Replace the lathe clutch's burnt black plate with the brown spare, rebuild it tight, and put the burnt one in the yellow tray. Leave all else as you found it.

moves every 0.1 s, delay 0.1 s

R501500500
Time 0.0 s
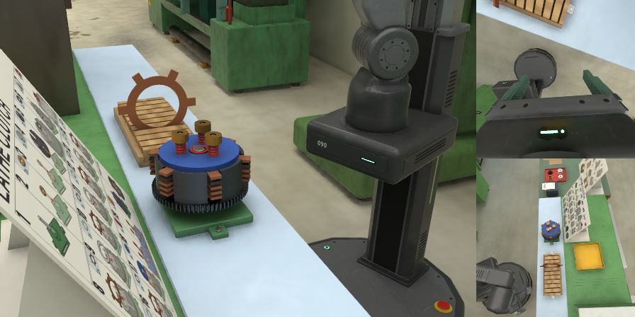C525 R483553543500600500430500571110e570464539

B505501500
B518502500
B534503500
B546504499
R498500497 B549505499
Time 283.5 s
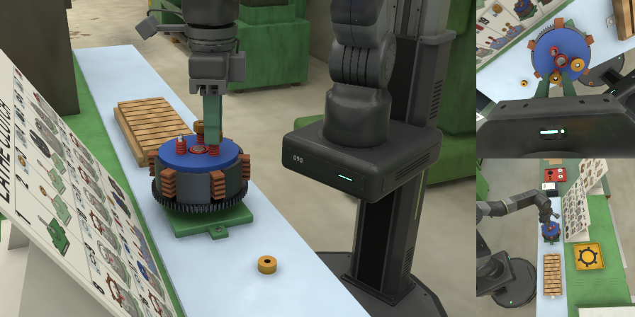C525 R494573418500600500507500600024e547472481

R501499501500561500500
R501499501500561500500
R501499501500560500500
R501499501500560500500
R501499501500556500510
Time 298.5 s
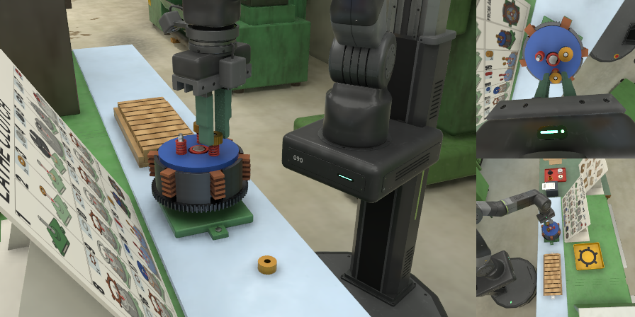C525 R494574418500600500563500578023e547472481

R500499501500500500511
hold
hold
hold
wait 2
R501495501500499500500
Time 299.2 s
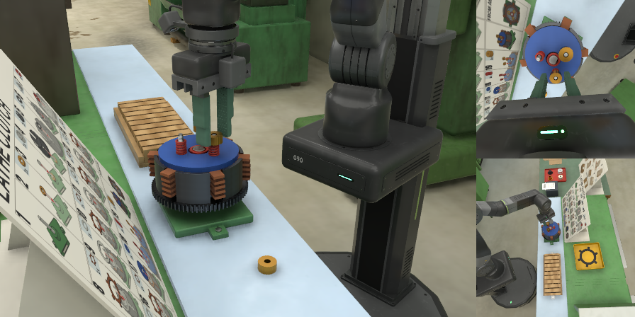C525 R494574418500600500563500578034e547472481

R502486500500498500500
R504482496500491500500
R507488489500478500500
R511496481500465500500
R514500475500455500500
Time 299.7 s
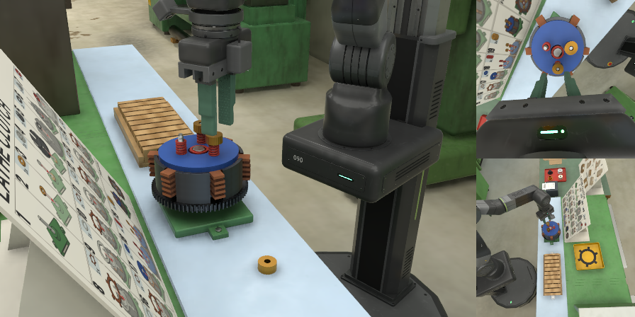C525 R496568415500600500544500590034e549472482

R516502471500449500500
R517506470500446500500
R517513470500446500500
R516522471499446500500
R516531471499447500500
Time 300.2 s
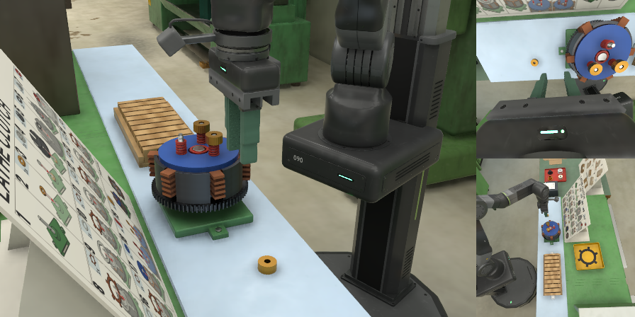C525 R504573399500600500452499587034e550476472

R516537472500449500500
R515540475500454500500
R511538481500463500500
R507531488499474500500
R504525494499487500500
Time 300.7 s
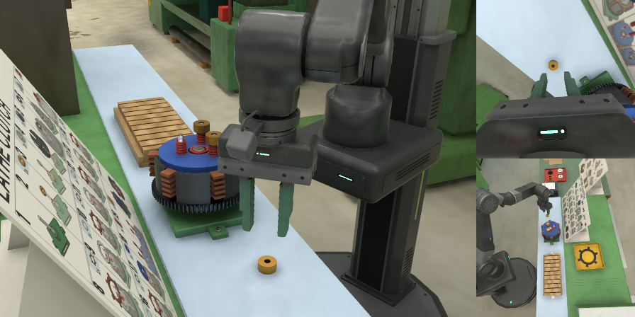C525 R511593385500600501403499524034e550486456

R502517499500496500500
R500507501500499500500
hold
hold
R500499501
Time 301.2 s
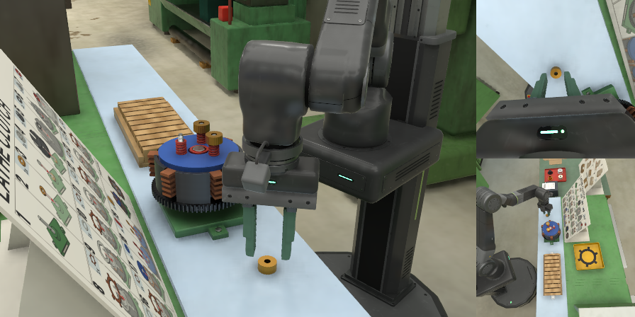C525 R512599384500600500401500517034e549489452

R500502501
R500507501
R500511501
R500510501
R500507501
hold
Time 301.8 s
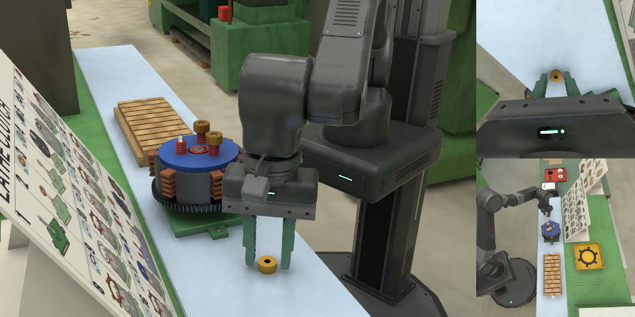C525 R512603384500600500401500517034e549491451

hold
R500499501499500500482
hold
R500499501500500500500
hold
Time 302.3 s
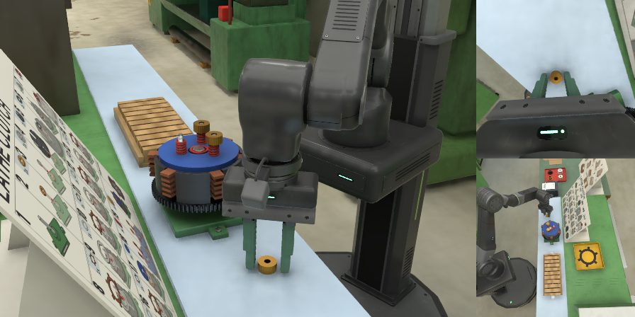C525 R512604384500600500401500517024e549491450

hold
hold
R500486502500500500490
R499472502500499500500
R496461506500495500500
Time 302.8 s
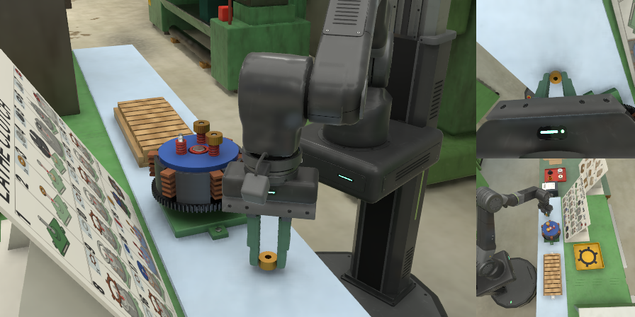C525 R512602384500600500401500517024e549491451

R491457511500490500500
R483452520500481500500
R477450529500472500500
R470453537500464500500
R466460541500459500500
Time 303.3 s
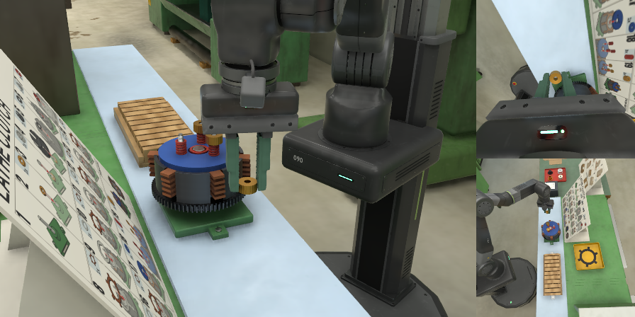C525 R504576394500600500402500482024e549481464

R463474544501455500500
R463487544501455500500
R468495539500460500500
R474499532500468501500
R483503521500479501500
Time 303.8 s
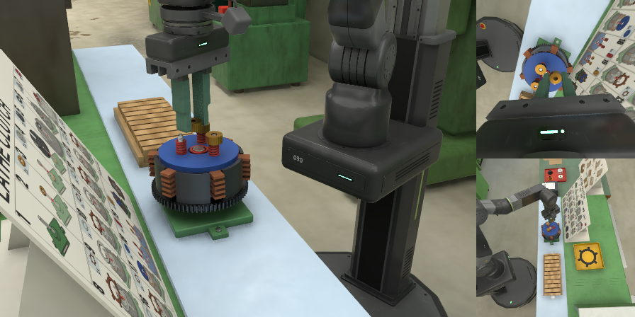C525 R485567415501600499441500419024e544474478

R491508512500488501500
R497507505
R500502502500498500500
hold
hold
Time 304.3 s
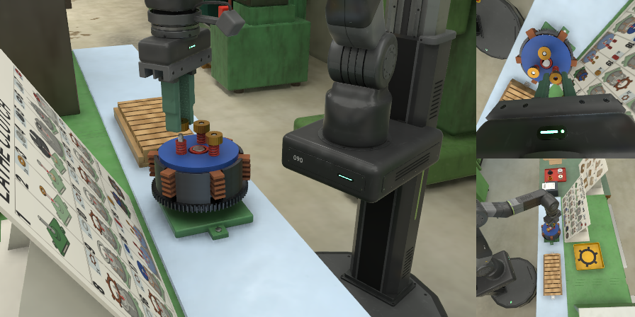C525 R482569420500600500455500410024e542474480

R500503500
R500506501
R500508501
R501506501500504500500
R501504501500524500500
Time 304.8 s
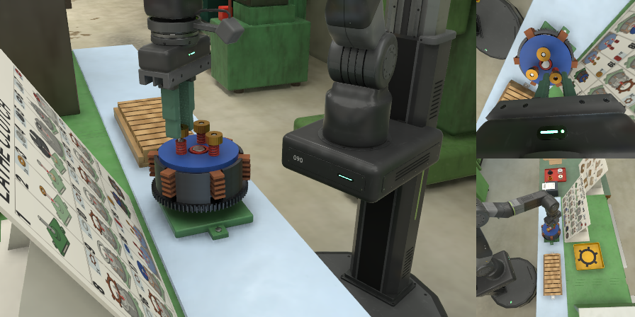C525 R482572420500600500455500411024e541475479

R500501501500544500500
R500500501500554500500
R500500501500557500500
R500500501500557500500
R500500501500557500500
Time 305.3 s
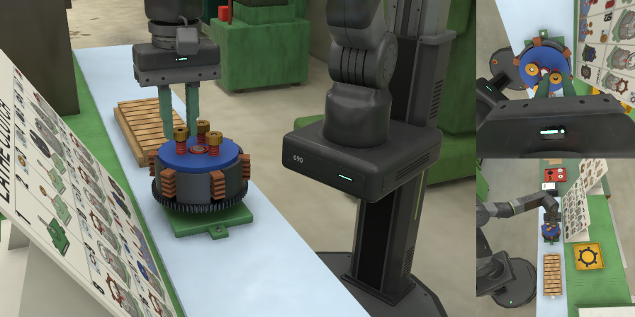C525 R482573419500600500406500465024e541475479

R500500501500557500500
R500500501500557500500
R500500501500556500500
R500500501500556500500
R500500501500557500500
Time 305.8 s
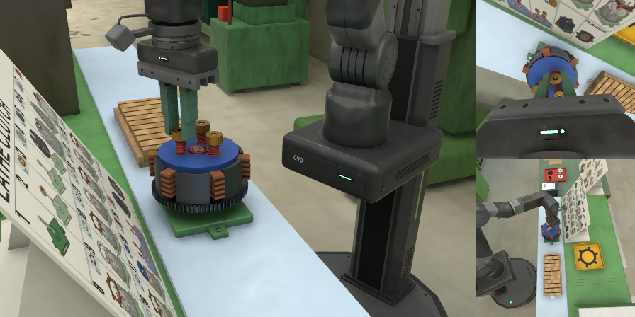C525 R482573419500600500430500571024e541475479

R500500501500557500500
R500500501500556500500
R500500501500556500500
R500500501499557500500
R500500501499557500500
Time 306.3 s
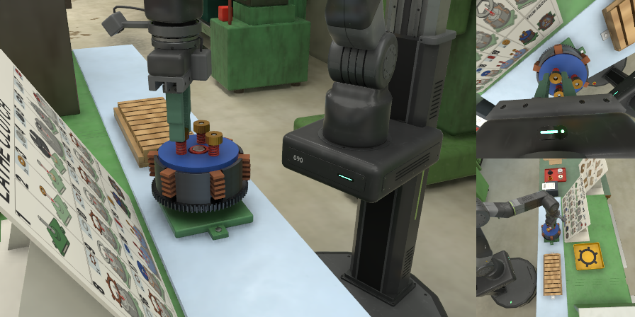C525 R482573419500600500517500599024e541475479

R500500501500557500500
R500500501500557500500
R500500501500556501500
R500500502500556501500
R500500502500557500500
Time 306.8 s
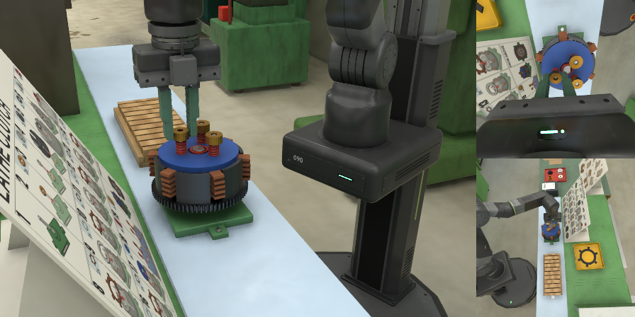C525 R482573419500600500594500534023e541475479

R500500501500553500500
R500500501500533501500
R500500501500512501500
hold
hold
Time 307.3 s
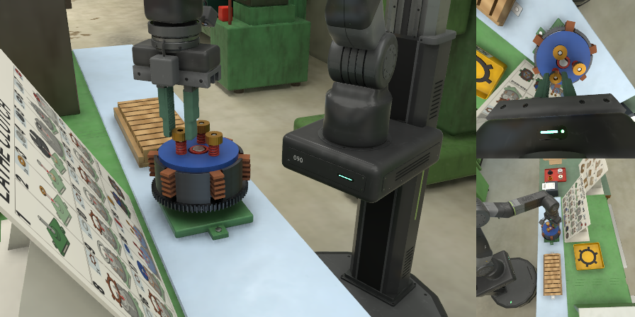C525 R482573419500600500593500464023e541475479

R500500502500500500510
R500500502500500500508
hold
hold
R501499501500496501500
R501499500500475501500
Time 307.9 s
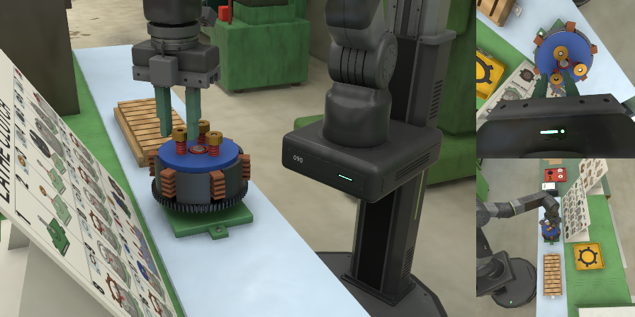C525 R482573420500600500594500465031e541475479

R501499500500452500500
R500499501500442500500
R500499501500440500500
R501499501500439500500
R501500501500439500500
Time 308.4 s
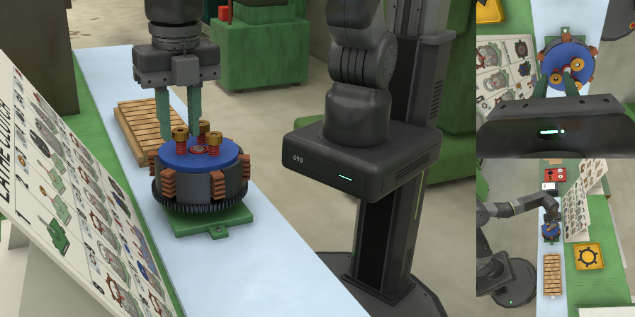C525 R482573420499600500591500542031e541475479

R500500501500440500500
R500499501500440500500
R501499501500440500500
R501499501500439500500
R500499501500439500500
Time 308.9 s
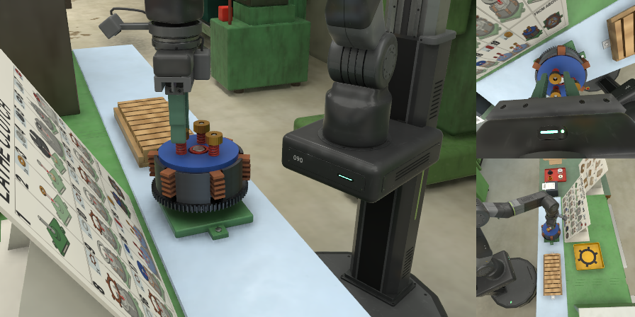C525 R482573420500600500490500600031e541475479

R500499501500440500500
R501500501501440500500
R501500501501440500500
R500499500500439500500
R500499500499439500500
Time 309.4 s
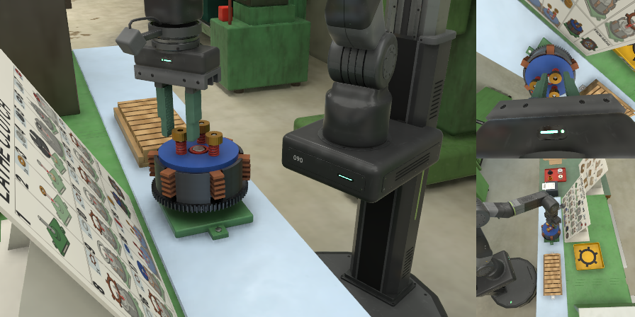C525 R482573420500600500411500545031e541475479

R500499501500440500500
R501499501500440501500
R501499501500439500500
R501499501500439500500
R500500501500440500500
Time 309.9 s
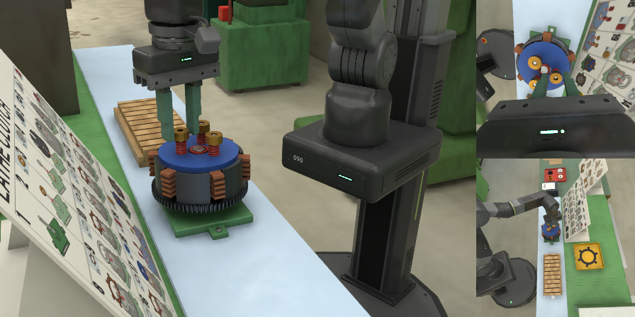C525 R482573420500600500428500430031e541475479

R500500501500440500500
R500499501500440500500
R500499501499439500500
R501499501499439500500
R501499501500444500486
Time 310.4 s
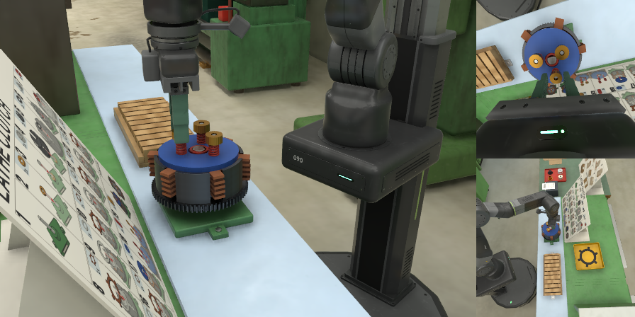C525 R482573420500600500532500405031e541475479

R501499500500465501500
R500500500500487500500
hold
R500499501500500500500
hold
R500499501499504500492
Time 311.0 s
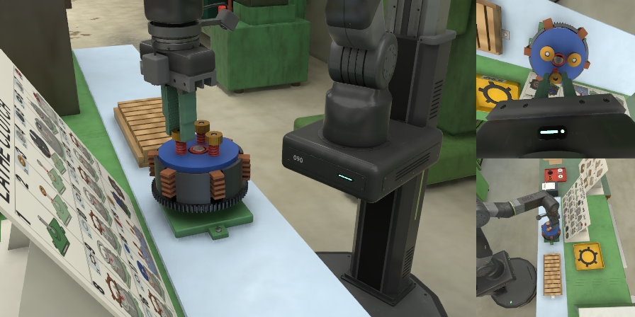C525 R482573419500600500568500427024e541475479

R500499501499525500500
R500500501500547500500
R500500501500558500500
R500500501500560500500
R500500501500561500500
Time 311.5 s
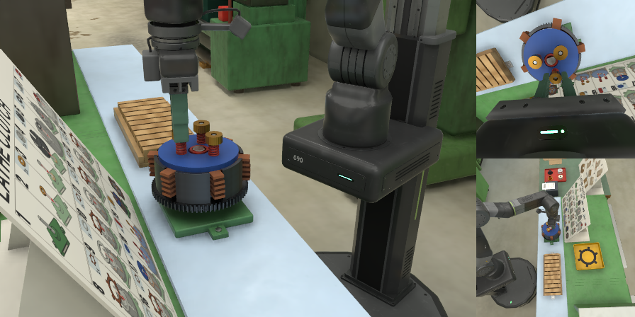C525 R482573419500600500506500400024e541475479

R500500501500561500500
R500500501500561500500
R500500501500560500500
R500500501500560500500
R500499501500561500500
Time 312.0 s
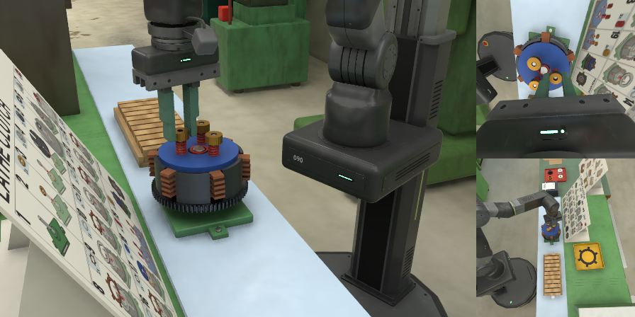C525 R482573419500600500413500451024e541475479

R500499501500561500500
R500499501500560501500
R500499501500560501500
R500500501500561500500
R500500501500561500500
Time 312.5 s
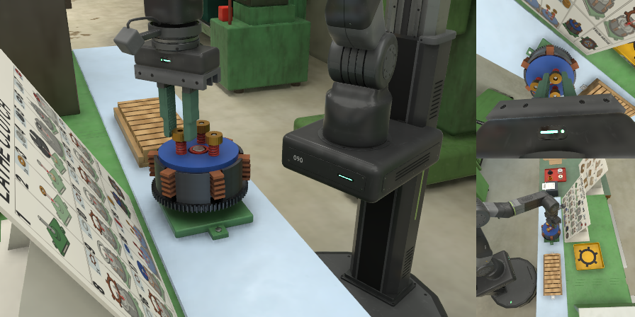C525 R482573419500600500418500557024e541475479

R500500501500560500500
R500500501500560501500
R500500501500561501500
R500500501500561500500
R500500501500560500500
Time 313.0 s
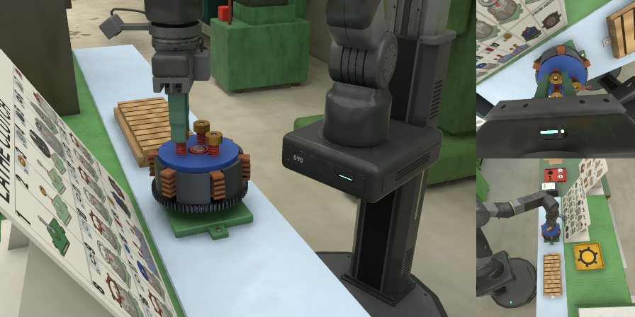C525 R482573419500600500505500600024e541475479

R500500501500560500500
R500500501500561500500
R500500501500561500500
R500500501500560500500
R500500501500560500500
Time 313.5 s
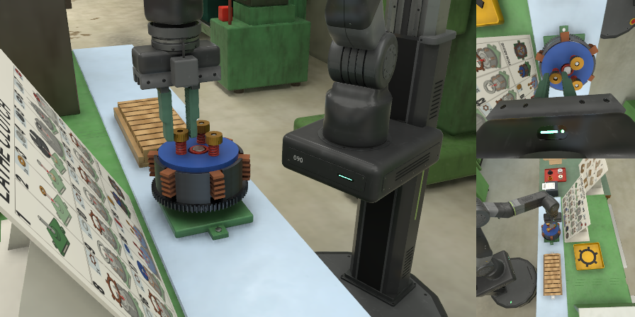C525 R482573419500600500596500528024e541475479

R500500501500556500510
R500500501500536500507
R500499501500514500500
hold
hold
